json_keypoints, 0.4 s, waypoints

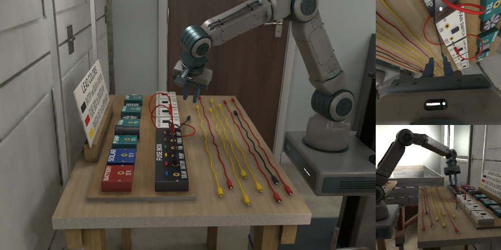R 568 65 912, -1 -50 -87, 91 -36 20, 22. Base. Camera 672 1223 1266, -8 -93 -36, -100 7 3
{"arm": {"points": [568.4, 124.4, 1016.4, 548.4, 72.3, 908.1, 586.9, 57.2, 916.4]}, "base": [0.0, 0.0, 0.000]}

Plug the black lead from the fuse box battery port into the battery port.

{"arm": {"points": [564.3, 35.7, 905.2, 539.4, -49.7, 822.0, 581.5, -51.1, 821.5]}}
